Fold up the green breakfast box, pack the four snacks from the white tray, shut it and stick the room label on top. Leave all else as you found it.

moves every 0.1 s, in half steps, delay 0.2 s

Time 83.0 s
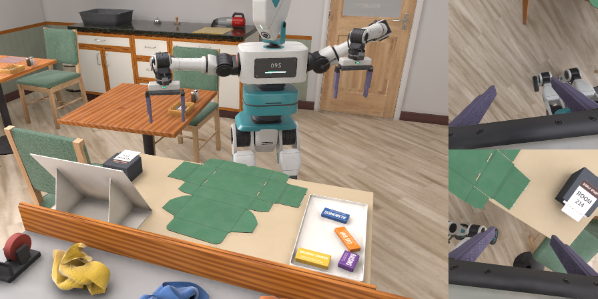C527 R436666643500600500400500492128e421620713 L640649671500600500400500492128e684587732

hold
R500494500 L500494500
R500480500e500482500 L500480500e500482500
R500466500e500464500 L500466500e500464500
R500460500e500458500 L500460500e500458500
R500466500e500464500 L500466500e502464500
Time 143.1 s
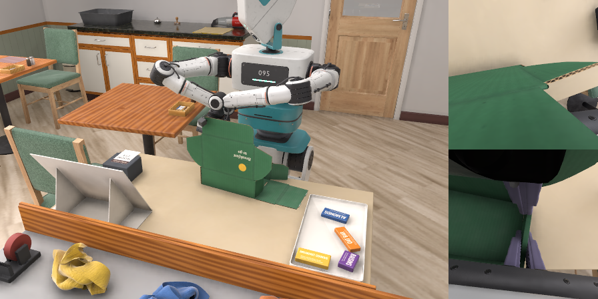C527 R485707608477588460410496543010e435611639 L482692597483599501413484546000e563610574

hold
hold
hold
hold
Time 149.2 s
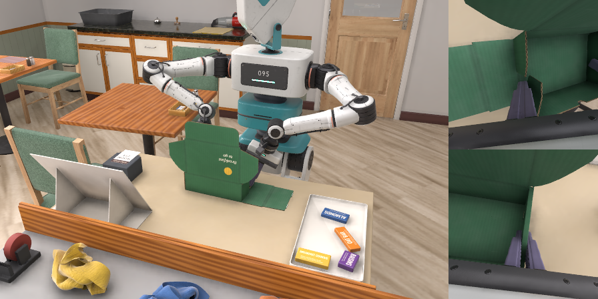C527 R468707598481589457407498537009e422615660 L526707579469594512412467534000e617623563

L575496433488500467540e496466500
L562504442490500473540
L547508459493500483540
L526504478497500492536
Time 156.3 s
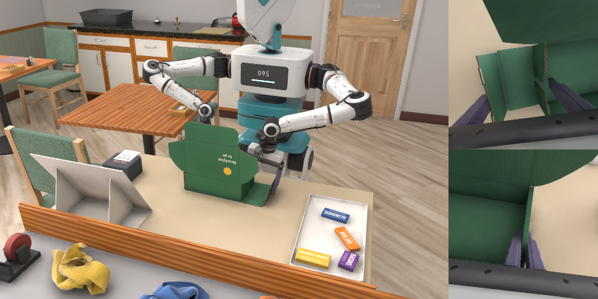C527 R467707598481588457407498537009e421615660 L531707572485599506408484536115e613619562

L488524503495498488500
L492504501498498498500
L488490505505500512500
L490478505508502523500
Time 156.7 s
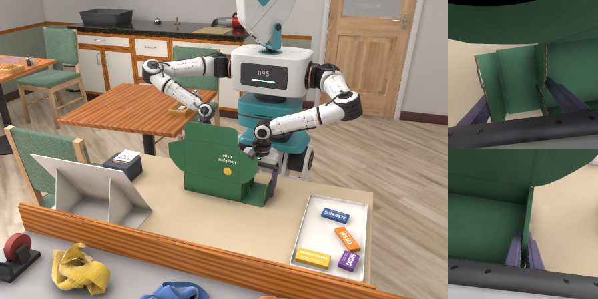C527 R467707598481588457407498537009e421615660 L530711572495600502407495536106e604619562

L490466505512500531500
L490458505516500535500
L488454505515500537500
L488454505515500539500
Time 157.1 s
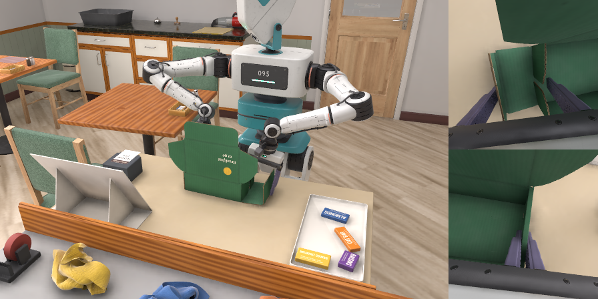C527 R467707598481588457407498537009e421615661 L530706572480598508409479536106e613619562

L483450507515500537500
L477448508514500535500
L471450512514500535500
L465456516514500535500
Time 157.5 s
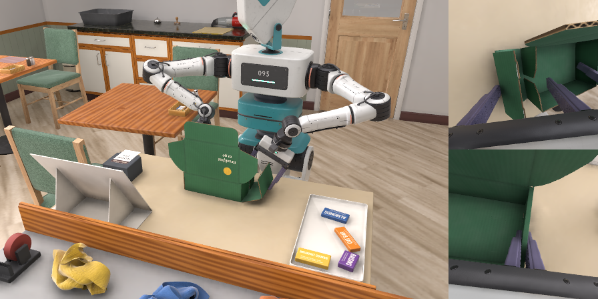C527 R467707598481588457407498537009e421615661 L529696573457588517418453532106e630621566

L459468517514500535500
L463474513514500533488
L469486510510500527500
L473498508507500521474
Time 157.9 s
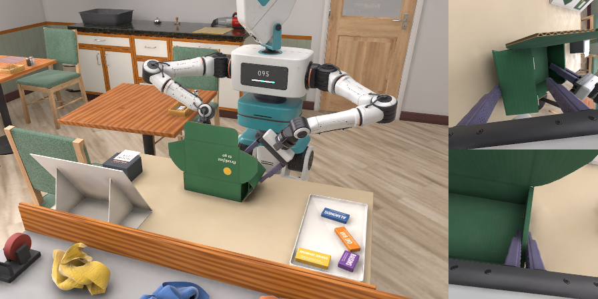C527 R467707598481588457407498537009e421615661 L522688576437574525431432527105e637624570

L484506503505498512500
L496512500502498504486e498502500
L502518498500500498500
L502518498498500496486
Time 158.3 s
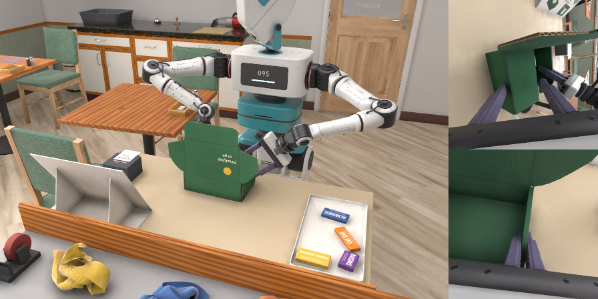C527 R467707598481588457407498537009e421615661 L518687577429564528440423523069e639630571

L502518500497500490500
L498514502495500486496
L500518500492500477500
L498520500488500469500
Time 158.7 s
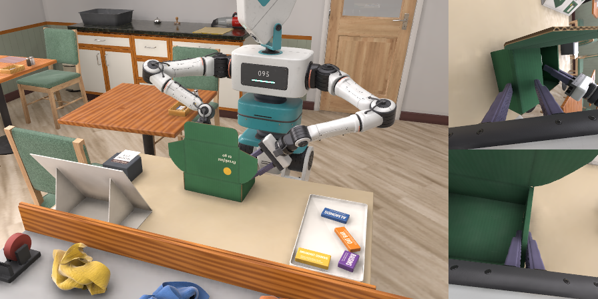C527 R467707598481588457407498537009e421615661 L519691577433569526436428525048e637629570

L498520500485500461500
L498518500483500455500
L496518500481500451500
L496518498479500450497
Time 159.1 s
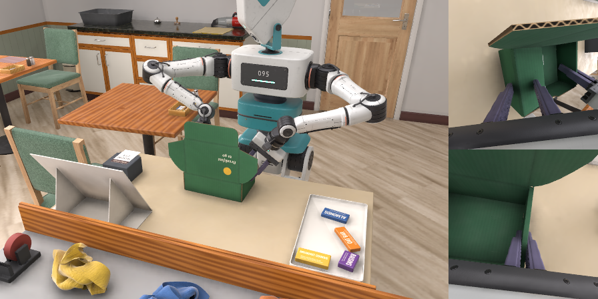C527 R467707598481588457407498537009e421615661 L519695577452586519420449532048e627622565

L496520498479500452500e376462495
L496524498483500459494e389472504
L500528498488500469500
L502532500489500481490
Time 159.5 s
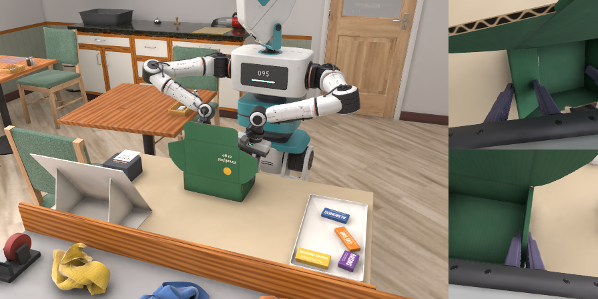C527 R467707598481588457407498537009e421615660 L518699577487599505408486537042e601613562

L506528500478500494491
L504524504467500508493
L510518507461502511500
L513514509461502509485
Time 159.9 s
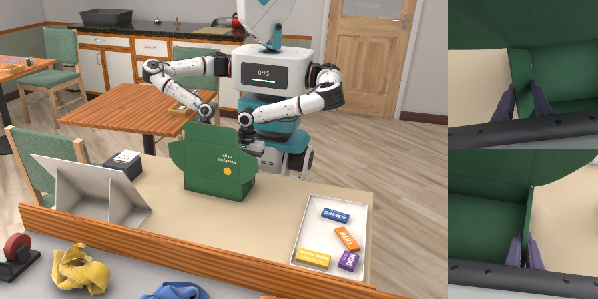C527 R467707598481588457407498537009e421615661 L519704576499600490407502537033e588611563

L516508507463502507500
L509508511467504508490
L510508507480502505490
L505508508494502500492
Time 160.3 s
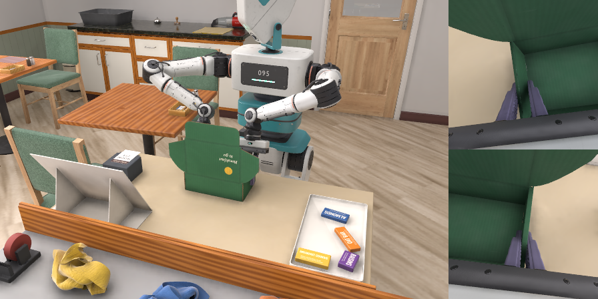C527 R468707598482588457407499536009e421615661 L522705577490592462407505537017e584608564

L506508506
hold
L504510506
L504514506
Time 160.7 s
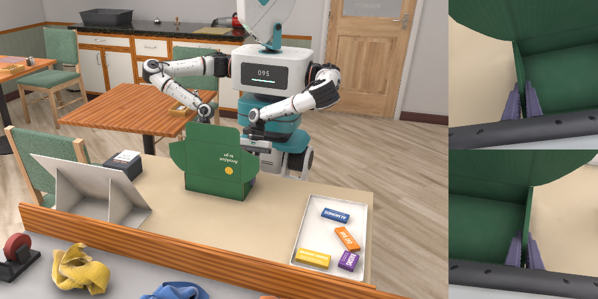C527 R468707598482589457406499535009e421615661 L523705577486589457407504537010e583609565

L504518506
L504520506
L504522506
hold
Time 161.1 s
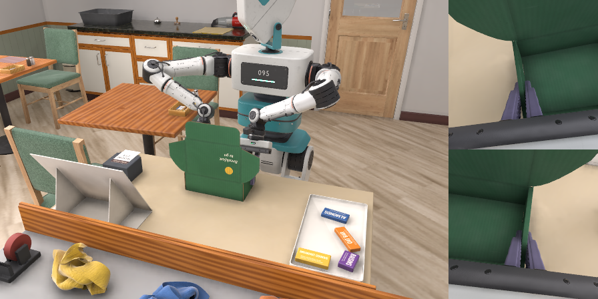C527 R468707598482589457406499535009e421615661 L523705577486589457407504537010e583609565

hold
hold
hold
R500506500502502502513
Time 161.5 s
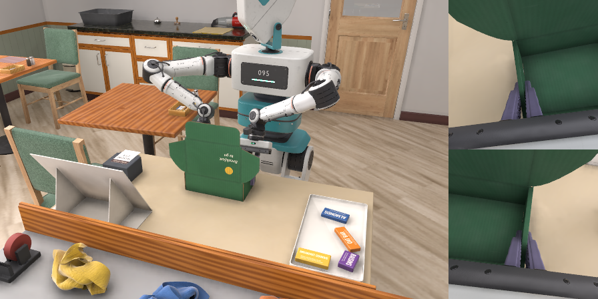C527 R468707598482589457406499535009e421615661 L523706577486589456407504537010e583609565

R500502498500500500517
hold
hold
hold
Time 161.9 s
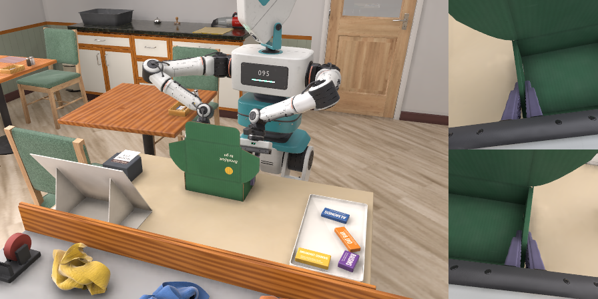C527 R468707598483589457406500535009e421615662 L523706577486589456407504537010e583609565

hold
hold
R498496500502500500500
R498476498510500495500
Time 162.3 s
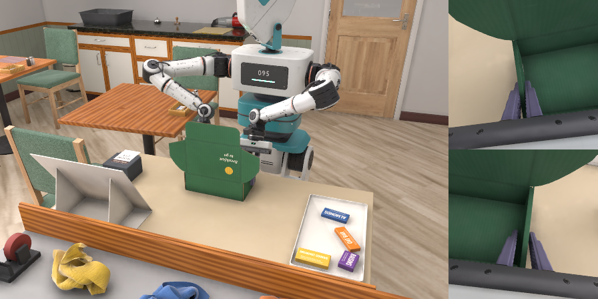C527 R468707597482588457406499535026e421615661 L523706577486589456407504537010e583609565

R498448494521500491500
R501422490529500488500e504454502
R509406487535500484493e511454491
R540422469529498482500
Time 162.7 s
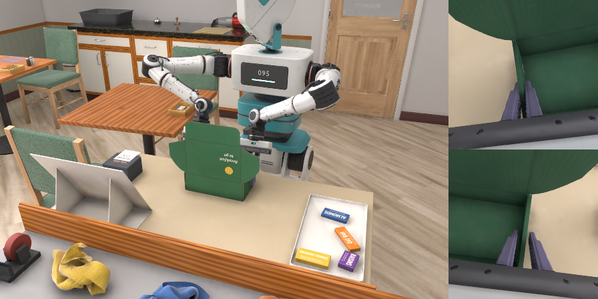C527 R468699597486593467406499535026e421610662 L523706577486589456407504537010e583609565

R576448449519498481485
R595472438511498485500
R601486437507498486491e558492412
R603492435505500486500
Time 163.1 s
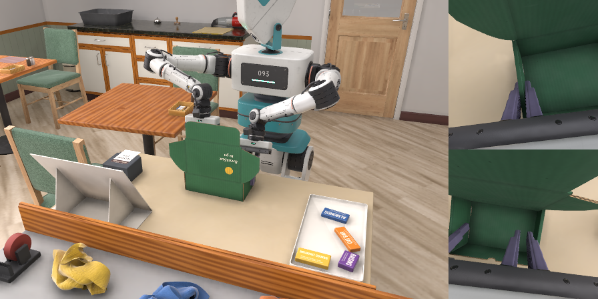C527 R479684589499599485406504534011e426602653 L523706577486589456407504537010e583609565

R603492435503500488495
R602506441501498490500
R600524449499500492500
R583532462e562520450
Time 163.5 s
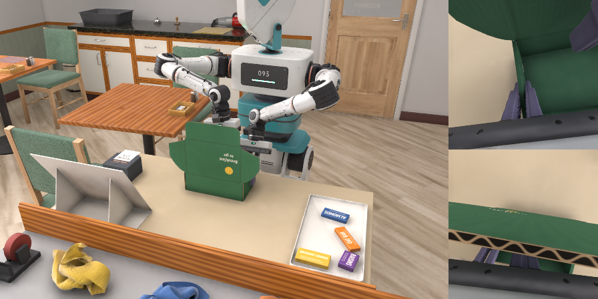C527 R502682575508599489406511534000e440602634 L523706577486589456407504537010e583609565

R560532472498500498500e551516463
R531522484e527510482
R508510495
hold
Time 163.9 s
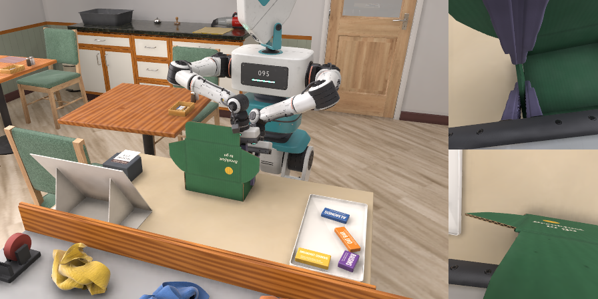C527 R519688568510599489407513534000e454607623 L523706577486589456407504537010e583609565

hold
hold
hold
R498510500
R498522500500498500500
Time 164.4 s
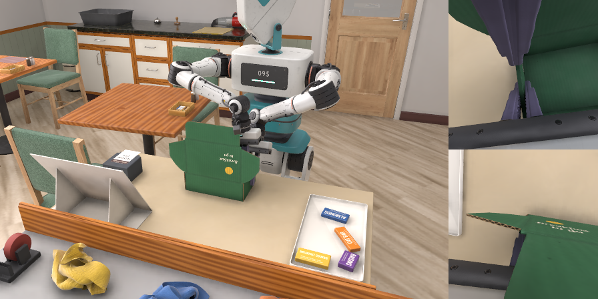C527 R519689567511599489407514534000e455607622 L523706577486589456407504537010e583609565

R498528500 L502520506
R498526498 L502522506
R498534498
R498540498
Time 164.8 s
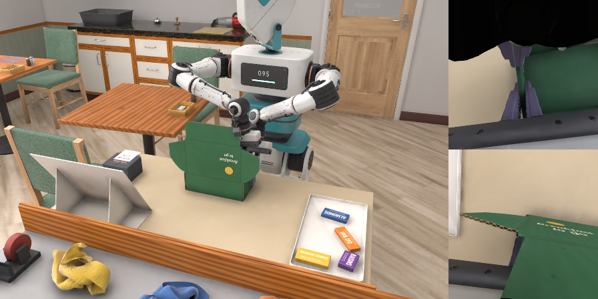C527 R519691567511599488407514533000e455608622 L523706577486589456407504537010e583609565

R500540498
R500540498
R500542498
hold
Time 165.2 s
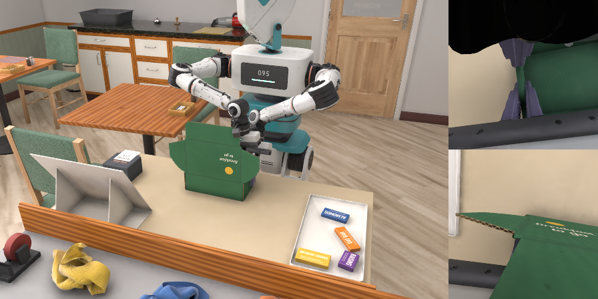C527 R519692568511599489407514533000e455609622 L523707577486589456407504537010e583610565

R500542498
hold
R500544498
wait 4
R500548498
R500550498
hold
hold
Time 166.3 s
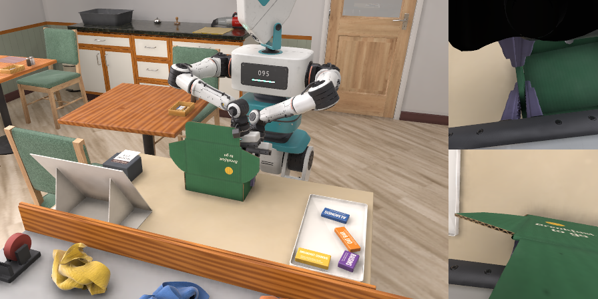C527 R519692568511599489407514533000e455610622 L523707577486589456407504537010e583610565

hold
R500526498 L500508502502500496512
R500504498 L500502500500500500516
R500486498e502484500 L500500498
R498470500e498476504
R479460509498498500500e481474515
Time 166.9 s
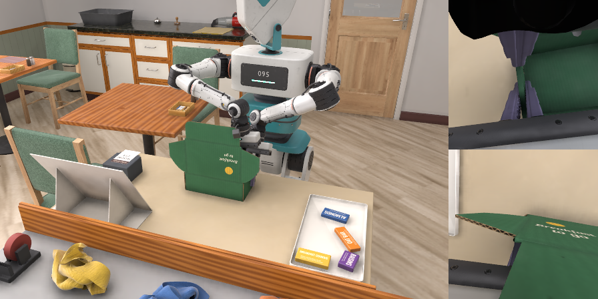C527 R519691567511599490407514533000e455610622 L523707577485589456407502537022e583610565

R452462521500494502510 L500498500502500498500
R427466543502478504500 L498476498510500497500
R409470562504460506516 L500448496521496493500
R399472567503454508500e425486573 L507420490533492492500
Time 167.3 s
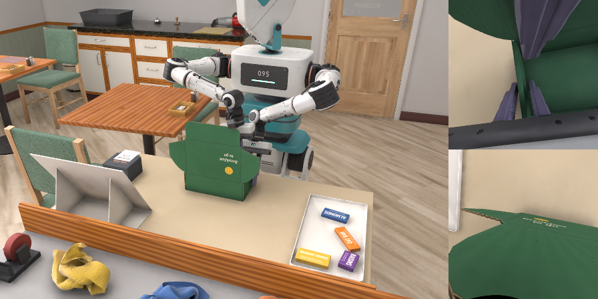C527 R512683571510599489405513528000e451604625 L523706576487590457407504537026e583610565

R393478567503454508523e430486579 L519406483539486493505
R389482562505456508500e438494580 L551432463530472498500
R388484556506458506507e444502582 L580470441516458503510
R384482548504460506500e454504579 L595496427506452504500
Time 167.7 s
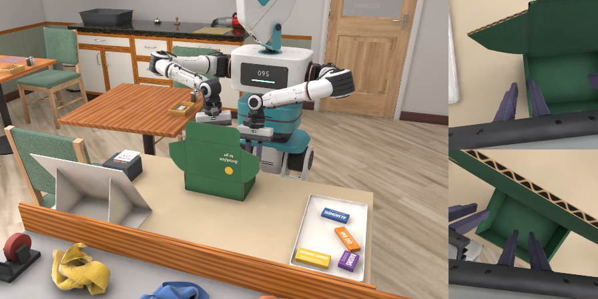C527 R489677585508599494400507495023e434601641 L526688573493597479404500529026e595599564

R381482540503462508506e465502572 L598506423500450504515
R378482527503460508500e474502562 L590510416498450502500
R379482514503460508504e483502547 L585510410498450502504
R395486505503468508500 L579510405498448504500
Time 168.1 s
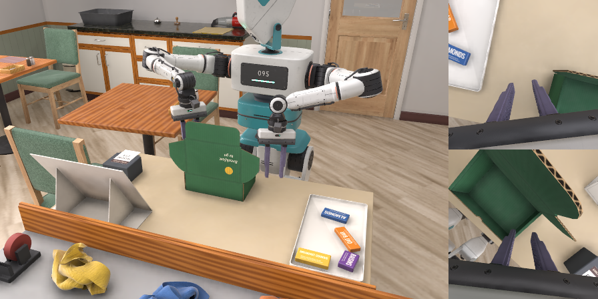C527 R463673595504600497406503466036e423602660 L547687557497598481400495492041e618600565

R424490501504476506500 L575510401498448504505
R458494499 L571510399498450504500e531510510
R486500499502496502500 L567508398498450504505e516506505
L563508396498450504500
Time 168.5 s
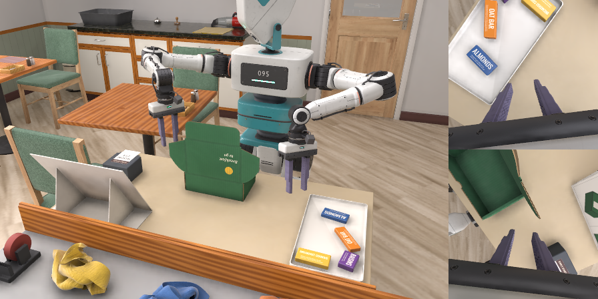C527 R443670596501600500416501446040e420603668 L564689536502598480411492454050e632603568

L562508394498452504504
L558508394498452504500
L558508394498452504504
R500500500 L560508394496454504500
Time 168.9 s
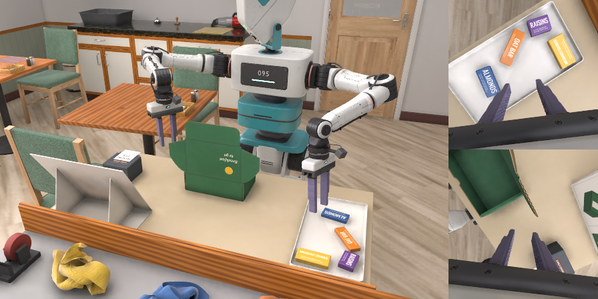C527 R443670596500600501416500445040e420603668 L578690512506598481435490425059e633605568

L557508396496456504503
L546506413496464504500
L533504436498474502500
L514502465498486500500
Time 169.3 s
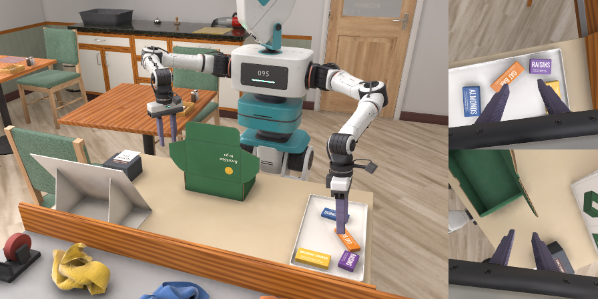C527 R443670596500600500416500445040e420602667 L592692490509598484466488407066e625610565

hold
hold
L500500500498500500500
L500500500
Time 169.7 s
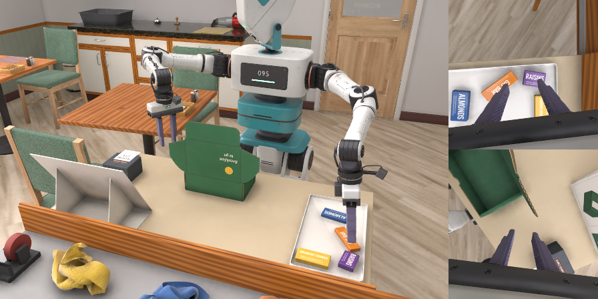C527 R443670596500600500416500445040e420602667 L595693484510598484474487404066e617614563

hold
hold
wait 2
R500500502 L498500502
hold
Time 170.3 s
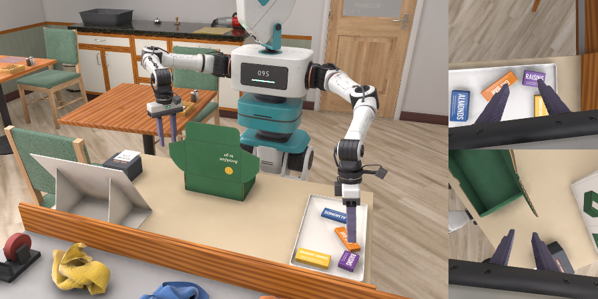C527 R443670596500600501416500445040e420603667 L595692484510598483475486404066e617614563

hold
hold
B500500495
B502500481
L498500500 B505500465
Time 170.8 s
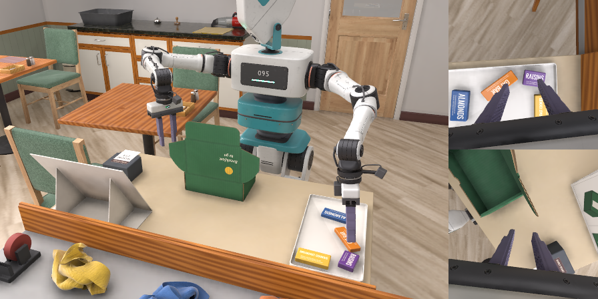C527 R443670596500600501416500445040e420603668 L595692484510598483475486404066e617614563

B507500457
L496500500 B507500460
L500500500 B504500474
hold
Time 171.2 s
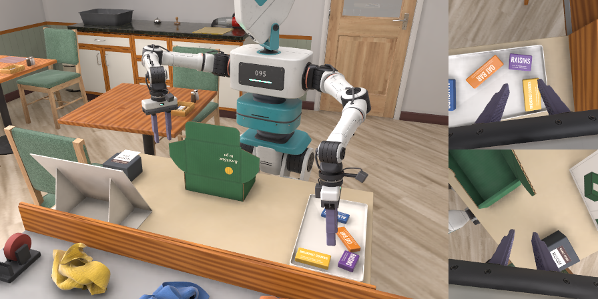C527 R435670605500600500412500453040e419603678 L576692479508598483466486407066e606614556

L506500500
hold
R500500500
R500500500 L498500500
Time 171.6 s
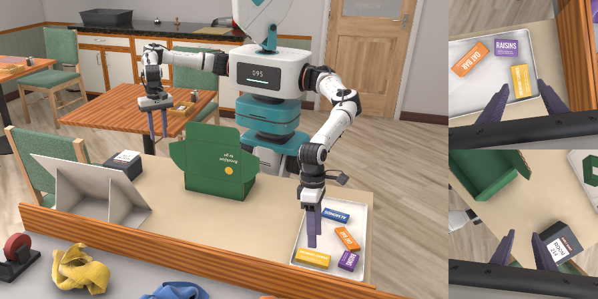C527 R432670610500600500410500457040e419603684 L567692478508598482462487409066e600614553

hold
hold
L500516500498500496500
L498534500496500494500
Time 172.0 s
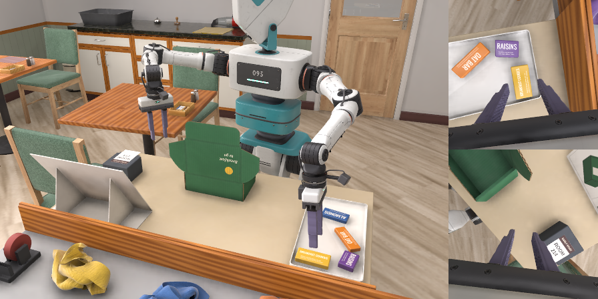C527 R432670610500600501410500457040e419603683 L567692478508598482462486409066e600614553

L498550498497500490500
L498558496495500488500
L496552498495502490500
L498540500497502492481
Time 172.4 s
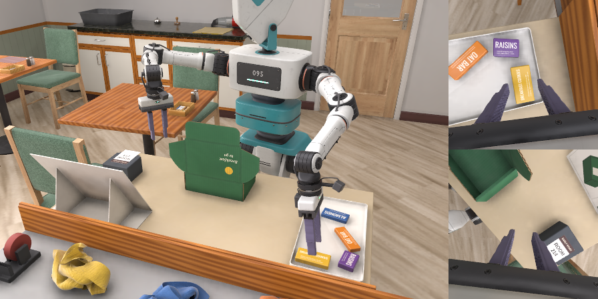C527 R432670610500600500410500457040e419602683 L567701477514597480461487409066e597617553

L500522500
L498510498
hold
hold
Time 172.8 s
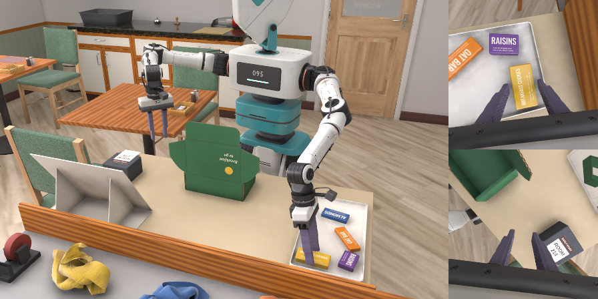C527 R432670610500600501410500457040e419602683 L566708477519596478460487410066e592622553

hold
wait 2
L500472500
L500440502
L501410512500502500500
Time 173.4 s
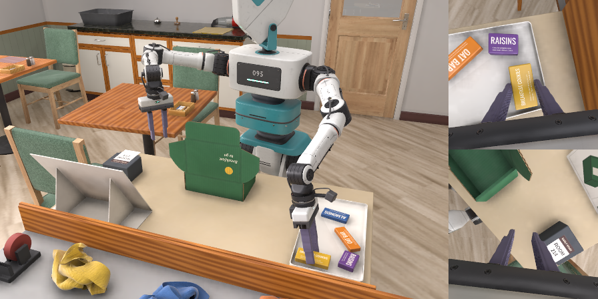C527 R432670610500600501410500457040e419602683 L566708477518596478459487410052e592622553

L498400528500504500500
L496426556500510498500
L494460584502516498500
L495480600502520498500
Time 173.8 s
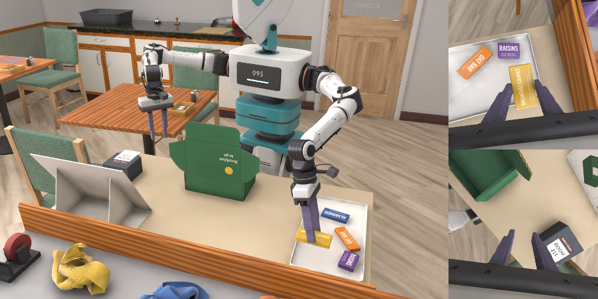C527 R432670610500600501410500457040e419602683 L566689481518596476457486411052e600611553

L492490612504522496500e561476516
L490496620504524496500e553478518
L487498621504526496500
L484498619504526496500
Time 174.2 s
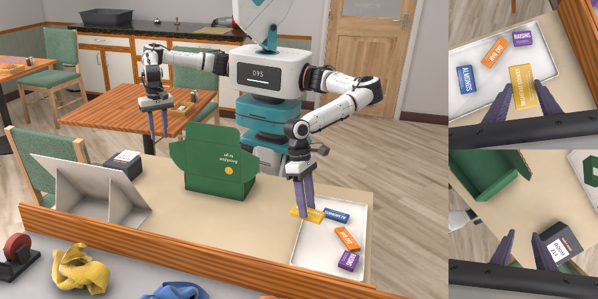C527 R432670610500600501410500457040e419603683 L564685504515595474443487419052e616604556

R500500500 L478500619504528496500
L472500618504530496500
L466500616502532496500
L458500613502534496500e469484492
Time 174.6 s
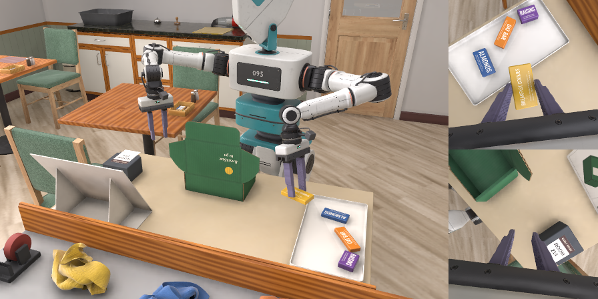C527 R432670610500600501410500457040e419603683 L560684530512595472427490433052e624601559

L450500611504534496500e449480488
L440500606504536496500e431482485
L431500601504540496500e413486486
L421500593504540496500e396486491
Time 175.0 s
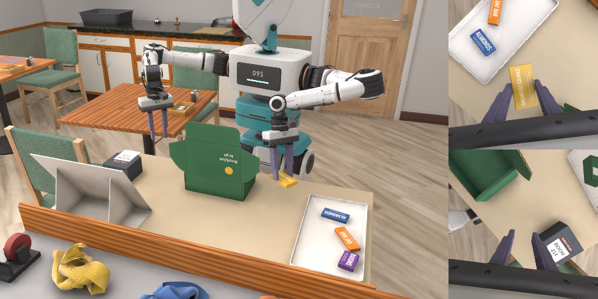C527 R432670610500600501410500457040e419603683 L550684555507595471412492453052e617598558

L412502584502542496500e388488498
L403502573502542496500e385494506
L393500563504540498500e391500514
L388500548504540498500e400504521
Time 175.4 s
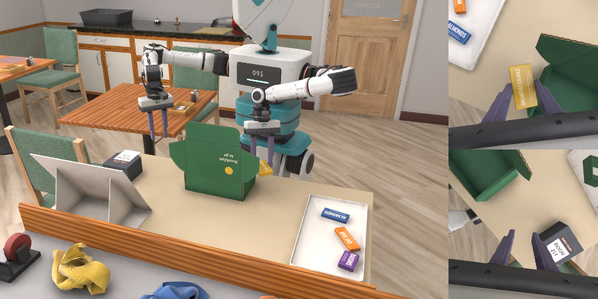C527 R432670610500600501410500457040e419602683 L532684574501596471401496483052e594595556

L385500536502540498500e408508526
L380498526502538498500e416512528
L378498518502536498500e420514532
L393500513502530500500
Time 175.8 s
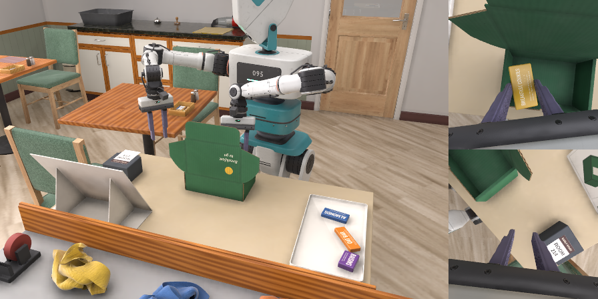C527 R432670610500600501410500457040e419603683 L507684584496596473401499513052e571596560

L415500508500524502500
L448498502500516502500
L478498498
hold
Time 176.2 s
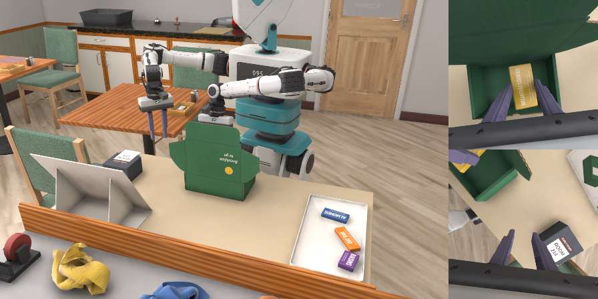C527 R432670610500600501410500457040e419602683 L486684587492597476406500534052e555599567

hold
hold
hold
hold
L500500498
